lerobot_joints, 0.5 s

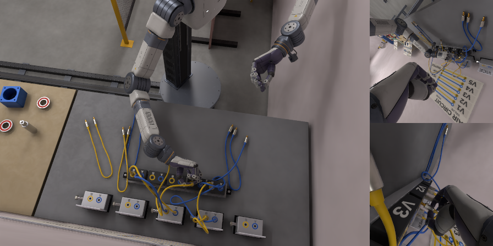R joints -3 43 31 81 92 -44 -136, 552 -640 81, 80 -51 -31, 53 85 -3, 2, tips 18 34 107, 18 57 107, 7 45 63, -10 43 56, -22 42 51. L joints 101 10 -99 86 -22 18 5, 539 -250 332, 54 -84 4, 72 48 50, 0, tips 14 -46 122, 22 -51 126, 4 -49 125, -13 -51 122, -28 -53 109. Torso joints 708. Base. Camera 658 -797 1184, -26 29 -92, 76 65 -1
{"right_j1.pos": -2.8, "right_j2.pos": 42.9, "right_j3.pos": 31.2, "right_j4.pos": 80.6, "right_j5.pos": 92.4, "right_j6.pos": -44.1, "right_j7.pos": -135.7, "right_grip.pos": 2, "right_thumb_x.pos": 17.8, "right_thumb_y.pos": 34.0, "right_thumb_z.pos": 106.7, "right_index_x.pos": 18.5, "right_index_y.pos": 57.1, "right_index_z.pos": 107.2, "right_middle_x.pos": 6.6, "right_middle_y.pos": 45.2, "right_middle_z.pos": 62.6, "right_ring_x.pos": -9.9, "right_ring_y.pos": 42.9, "right_ring_z.pos": 56.0, "right_little_x.pos": -21.7, "right_little_y.pos": 41.6, "right_little_z.pos": 51.2, "left_j1.pos": 101.5, "left_j2.pos": 9.8, "left_j3.pos": -99.2, "left_j4.pos": 86.4, "left_j5.pos": -22.2, "left_j6.pos": 17.8, "left_j7.pos": 4.8, "left_grip.pos": 0, "left_thumb_x.pos": 14.3, "left_thumb_y.pos": -46.3, "left_thumb_z.pos": 122.3, "left_index_x.pos": 22.1, "left_index_y.pos": -51.0, "left_index_z.pos": 125.8, "left_middle_x.pos": 3.7, "left_middle_y.pos": -48.7, "left_middle_z.pos": 124.5, "left_ring_x.pos": -12.5, "left_ring_y.pos": -51.0, "left_ring_z.pos": 121.9, "left_little_x.pos": -27.6, "left_little_y.pos": -53.1, "left_little_z.pos": 109.2, "t1.pos": 708.1, "forward.pos": 0.0, "left.pos": 0.0, "turn_left.pos": 0.0}

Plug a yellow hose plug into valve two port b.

{"right_j1.pos": -3.6, "right_j2.pos": 43.4, "right_j3.pos": 30.2, "right_j4.pos": 80.2, "right_j5.pos": 91.3, "right_j6.pos": -44.7, "right_j7.pos": -132.6, "right_grip.pos": 0, "right_thumb_x.pos": 19.7, "right_thumb_y.pos": 50.3, "right_thumb_z.pos": 98.1, "right_index_x.pos": 21.9, "right_index_y.pos": 42.1, "right_index_z.pos": 96.9, "right_middle_x.pos": 6.6, "right_middle_y.pos": 44.4, "right_middle_z.pos": 63.3, "right_ring_x.pos": -10.3, "right_ring_y.pos": 42.5, "right_ring_z.pos": 56.0, "right_little_x.pos": -21.2, "right_little_y.pos": 41.0, "right_little_z.pos": 51.3, "left_j1.pos": 101.4, "left_j2.pos": 9.6, "left_j3.pos": -99.2, "left_j4.pos": 86.1, "left_j5.pos": -22.2, "left_j6.pos": 17.9, "left_j7.pos": 4.8, "left_grip.pos": 1, "left_thumb_x.pos": 18.7, "left_thumb_y.pos": -67.9, "left_thumb_z.pos": 111.5, "left_index_x.pos": 19.3, "left_index_y.pos": -34.7, "left_index_z.pos": 118.6, "left_middle_x.pos": 4.9, "left_middle_y.pos": -43.6, "left_middle_z.pos": 121.8, "left_ring_x.pos": -12.5, "left_ring_y.pos": -51.9, "left_ring_z.pos": 121.9, "left_little_x.pos": -27.5, "left_little_y.pos": -53.1, "left_little_z.pos": 109.2, "t1.pos": 708.0, "forward.pos": 0.0, "left.pos": 0.0, "turn_left.pos": 0.0}
